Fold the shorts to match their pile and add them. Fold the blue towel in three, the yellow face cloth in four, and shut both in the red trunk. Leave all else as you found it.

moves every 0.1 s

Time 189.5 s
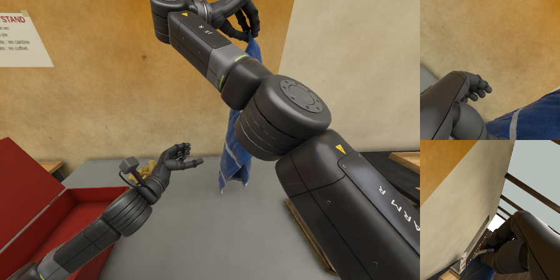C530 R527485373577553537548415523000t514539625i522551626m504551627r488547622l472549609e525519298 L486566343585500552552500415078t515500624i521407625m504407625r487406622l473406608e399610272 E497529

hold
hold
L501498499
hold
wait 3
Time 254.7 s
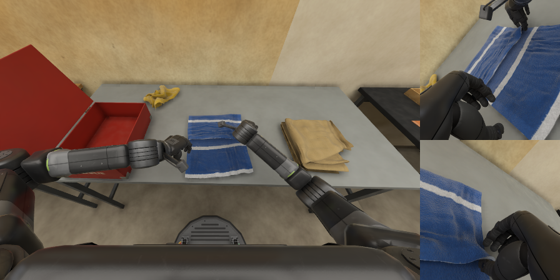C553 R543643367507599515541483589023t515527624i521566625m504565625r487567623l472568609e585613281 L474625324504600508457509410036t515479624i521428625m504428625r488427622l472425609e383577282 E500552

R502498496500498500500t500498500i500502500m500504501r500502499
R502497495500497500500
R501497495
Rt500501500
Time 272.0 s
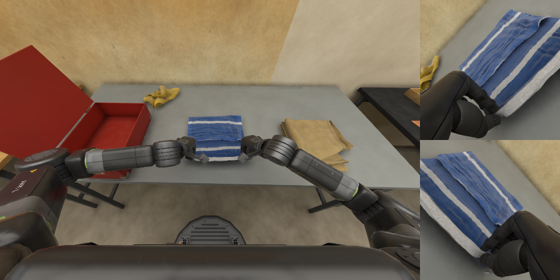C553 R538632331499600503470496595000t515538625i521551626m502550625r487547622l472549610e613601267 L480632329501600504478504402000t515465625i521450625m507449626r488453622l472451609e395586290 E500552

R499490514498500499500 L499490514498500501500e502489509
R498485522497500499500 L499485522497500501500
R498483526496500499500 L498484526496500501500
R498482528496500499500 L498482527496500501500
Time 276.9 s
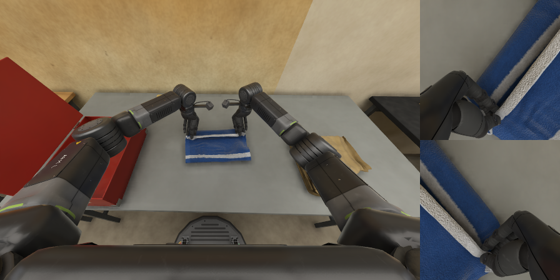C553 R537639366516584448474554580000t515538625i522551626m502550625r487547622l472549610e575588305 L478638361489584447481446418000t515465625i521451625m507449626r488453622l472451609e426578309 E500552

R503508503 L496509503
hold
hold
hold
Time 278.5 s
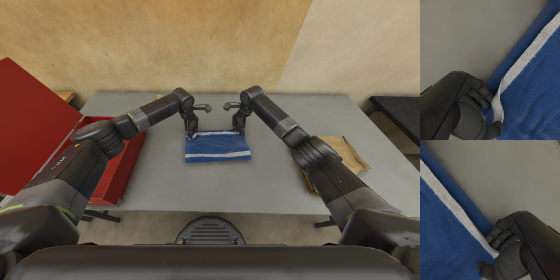C553 R538641370514589456474546585029t515525624i521569625m504569625r488570622l472571610e578591303 L477641365490589455480454413030t515475624i521430625m504430625r488432621l472429609e423580308 E500552

Lt500489498i500503499
Lt500490498i500504499m500502499l500502500
Lm500502500r500501500l500502500
Lt500499500i500501500r500502500l500502500
Lt500503501i500499501
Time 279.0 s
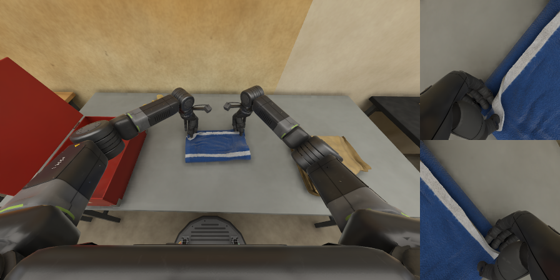C553 R538642370513589456473546585029t515525624i521569625m504569625r488570622l472571610e578591303 L477642365490589456480455413016t516464622i521433624m504433625r488435621l472433609e423580308 E500552

Lt500504501l500502500
R500498499 L500498499r500501500
Lt500502501
Lt500502501
hold
Lr500501500l500501500
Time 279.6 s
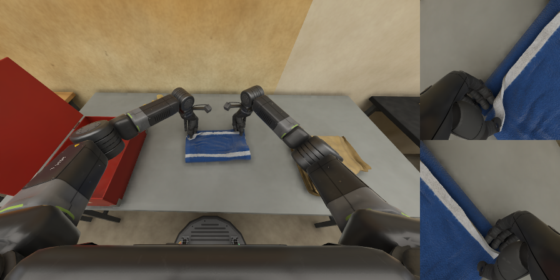C553 R538641370513589456473546585029t515525624i521569625m504569625r488570622l472571610e578591303 L477641365490589456481455413022t515469624i521432625m504433625r488437621l472435609e423579308 E500552

R499498499501500500500 L499499500502500499500e498497501
R499497500503501500500 L499499501504500499500t500501500
R500497501506501501500 L499498503506500499500
R500496503507502502500 L500498505508500498500
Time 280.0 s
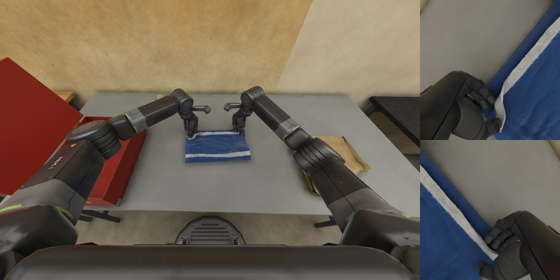C553 R538641371512591461474540588029t515525624i521569625m504569625r488570622l472571610e580591302 L477641366491592461480460410023t515470624i521432625m504433625r488437621l472435609e421579307 E500552

R500495504508502503500 L499498507510500497500
R500495504508502502500 L499499508510500497500t500505500i500499500m500498500r500493500l501493500
R500495505509503502500 L499499509510500498500
R499494505509503502500 L499499511509501498500
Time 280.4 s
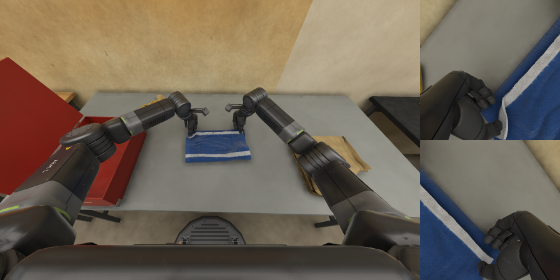C553 R537639374507596473476528593029t515525624i521569625m504569625r488570622l472571610e583593300 L476641371494597475479474406028t515474624i521431625m504431625r488431621l473429609e417580306 E500552

R499493506508503502500 L499499513509502498500
R499492507508504502500 L499498515509503498500
R498491507508504502500 L499497514508503498500
R497492505507504502500 L499497510507503498500
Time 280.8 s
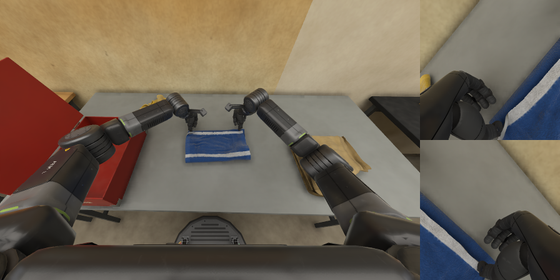C553 R537636377503599483481517597029t515525624i521569625m504569625r488570622l472571610e585595298 L476641378496599487474486404029t515475624i521431625m504431625r488431621l473429609e416581305 E500552

R498492504506504501500 L501495505505504498500
R498493503505503501500 L502492502503504499500
R498494502503503501500 L503488501502504500500
R498495501502503500500 L504485501501504500500
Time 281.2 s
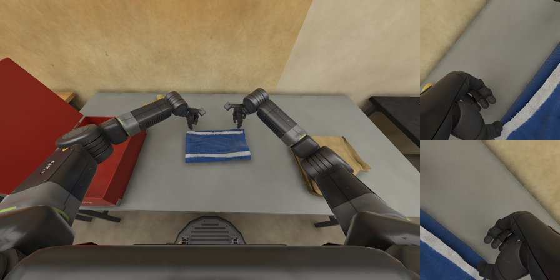C553 R536634379501599489486511598029t515525624i521569625m504569625r488570622l472571610e586595298 L477638379497600491468491406029t515475624i521431625m504431625r488431621l473429609e415581305 E500552

R498496501502502500500 L504485500501504500500
R498496500502501500500 L503487499
Re502498501 L502491499500502499500
L501494499500501499500
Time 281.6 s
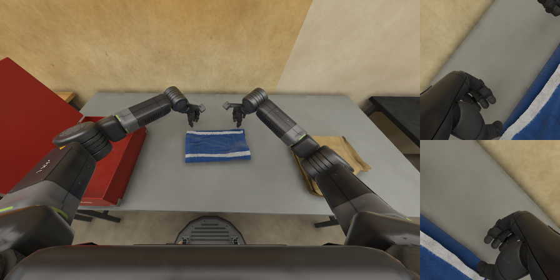C553 R535633380501600491487509599029t515525624i521569625m504569625r488570622l472571610e586595298 L478633380497600492465491407029t515475624i521431625m504431625r488431621l473429609e415578305 E500552

L500498499
hold
hold
R500501498t500494500i500506500m500506500r500506500l500506500 L500501497t500507500i500494500m500494500r500494500l500494500
R500503496t500488500i500511500m500512500r500511500l500511500 L501503495t500512500i500488500m500489500r500489500l500490500
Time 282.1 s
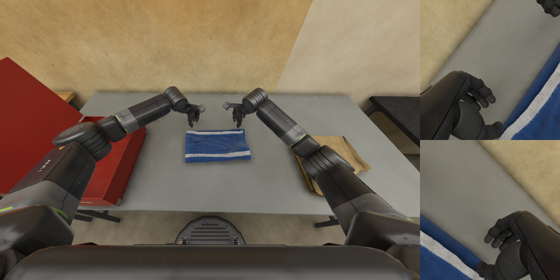C553 R535634379501600491487509599035t515522624i521572625m504572625r488573622l472575610e586595298 L478634379497600492465491407036t515478624i521428625m504428625r488427621l473425609e414579305 E500552

R500506494 L501505493i500490500l500491500
R500507494 L501507493r500494500l500494500e499501499
R500507494t500498500 L501508493
R500507495 L502507493
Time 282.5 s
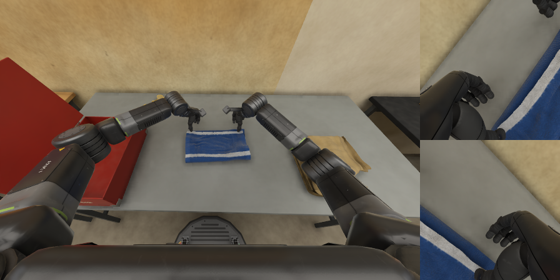C553 R535637377501600491487509599052t515513624i521580625m504581625r488580622l472582610e587597296 L479637377497600492465492407052t515487624i521420625m504420625r488419621l473417609e414580304 E500552

R500509495 L501508493499500501500
R500508495 L500508495
R500508496 L500508496
R499508496 L500509496
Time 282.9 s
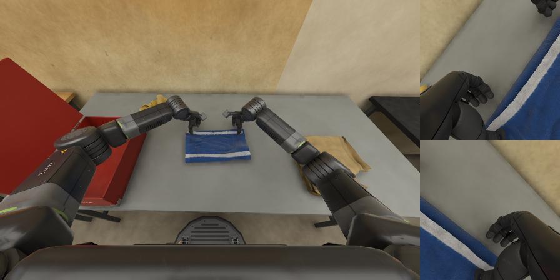C553 R535641376501600491487509599052t515513624i521580625m504581625r488580622l472582610e587598294 L479641375496600491465490407052t515487624i521420625m504420625r488419621l473417609e414581304 E500552

R499509496 L500509496
R499508497 L500509496
R500508498 L500508497
R500508498 L500508498
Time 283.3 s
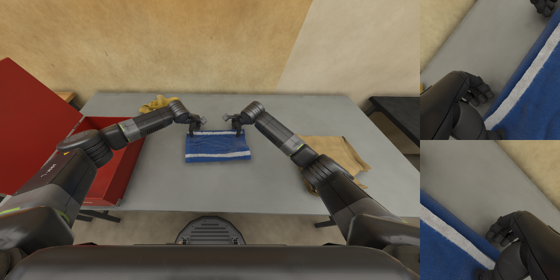C553 R535645375501600491487509599052t515513624i521580625m504581625r488580622l472582610e587600293 L479645374496600491465490407052t515487624i521420625m504420625r488419621l473417609e414584303 E500552

R500507498 L500506498
R500505498 L500505498
Rt501500500
Lt501500501
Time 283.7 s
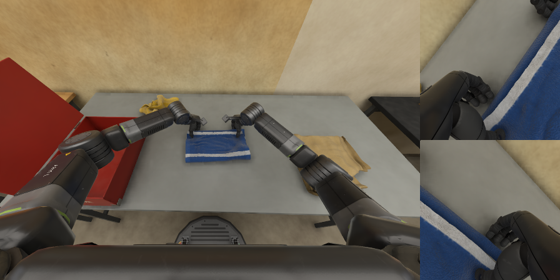C553 R535646375501600491487509599051t514514624i521580625m504581625r488580622l472582610e586601294 L479646374496600491465490407052t514487624i521420625m504420625r488419621l473417609e414584303 E500552

hold
Rt502499500
Rt501502500i500497500m500498500r500497500l500499500 Lt501497500i500502500m500503500r500503500l500502500
R501503497499501500500t501505500i500495500m500495500r500495500l500496500 L499504497500500500500t501495500i500505500m500505500r500505500l500504500
L499504497499500500500
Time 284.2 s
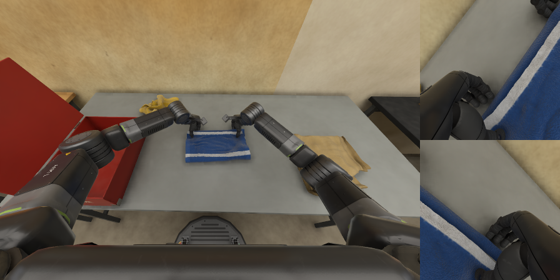C553 R535646375501600490487510599048t514514624i521578625m504579625r488578622l472581610e586601294 L479646374496600491465490407049t514486624i521422625m504423625r488422621l473419609e415584303 E500552

R501503497499500500500i500495500m500496500r500495500l500496500 L498504497t501495500i500505500m500505500r500505500l500504500
R501503497499500499500t501504500i500495500m500496500r500495500l500496500 L498504497499500500500i500504500m500505500r500505500l500504500
R501503496499500499500t501504500m500496500r500495500 L498504496499500501500t501495500i500504500m500505500r500505500l500504500
R500503496499500500500i500496500m500496500r500495500l500496500 L498504496499500501500i500504500m500505500r500505500l500504500
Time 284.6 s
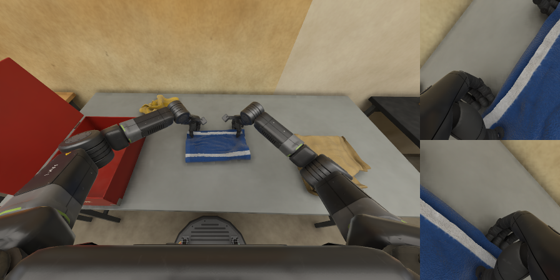C553 R535646374502599489487511599040t514518624i521572625m504573625r488572622l472576610e586600294 L479646373496599489465488407040t514483624i521427625m504429625r488428621l473424609e414584304 E500552

R501504496498500500500t501504500i500496500m500496500r500495500l500496500 Lt501495500i500504500m500505500r500505500l500504500
Ri500496500m500496500r500495500l500496500 L498504496499500500500t501495500i500504500m500505500r500505500l500504500
R501503496t501504500i500496500m500496500r500495500l500495500 Lt501495500i500504500m500505500r500505500l500504500
R501504496499500499500i500496500m500496500r499495500l501495500 L498504496498500501500t501495500i500504500m500505500r500505500l500505500
